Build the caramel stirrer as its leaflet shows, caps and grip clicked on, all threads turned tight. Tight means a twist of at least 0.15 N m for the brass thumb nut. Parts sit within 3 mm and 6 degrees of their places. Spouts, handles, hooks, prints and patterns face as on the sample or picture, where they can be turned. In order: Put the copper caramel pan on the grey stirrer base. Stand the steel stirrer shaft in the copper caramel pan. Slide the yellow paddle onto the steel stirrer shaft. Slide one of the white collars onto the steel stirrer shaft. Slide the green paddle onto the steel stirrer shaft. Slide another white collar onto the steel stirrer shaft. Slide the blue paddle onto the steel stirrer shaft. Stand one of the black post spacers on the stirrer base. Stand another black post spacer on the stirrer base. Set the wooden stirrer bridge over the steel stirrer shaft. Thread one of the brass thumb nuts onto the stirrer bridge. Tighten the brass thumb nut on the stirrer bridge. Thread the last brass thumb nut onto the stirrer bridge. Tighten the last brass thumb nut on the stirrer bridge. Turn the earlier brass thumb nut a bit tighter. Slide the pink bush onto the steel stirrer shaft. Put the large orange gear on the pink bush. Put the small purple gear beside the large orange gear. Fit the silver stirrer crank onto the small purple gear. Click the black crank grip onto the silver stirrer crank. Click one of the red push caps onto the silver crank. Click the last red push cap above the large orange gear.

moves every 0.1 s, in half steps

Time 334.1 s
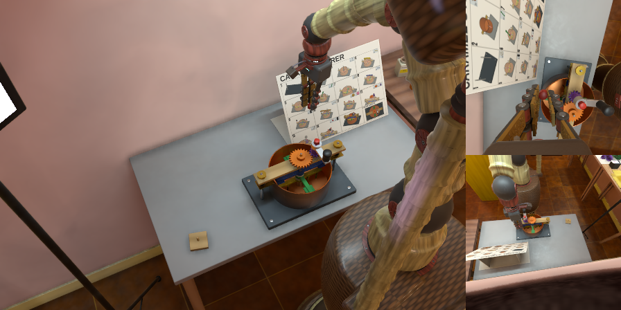C553 R544750483501600501556500417015e573615408

R476510389497492501500
R478512390497492501500
R480518397499492502500
R483534415499494502500
R489548437497496501500
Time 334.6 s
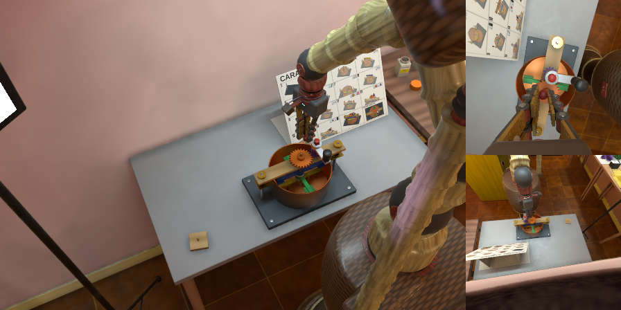C553 R539757456500600501561501421015e574612393

R494548467
R498538488
R502518496
hold
hold
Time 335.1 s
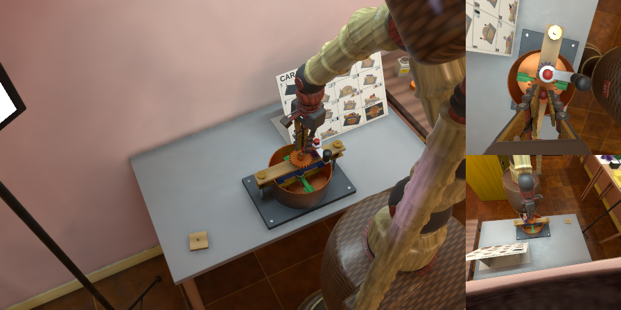C553 R538764454500600500561500421015e571614396

hold
R502498501
hold
hold
hold
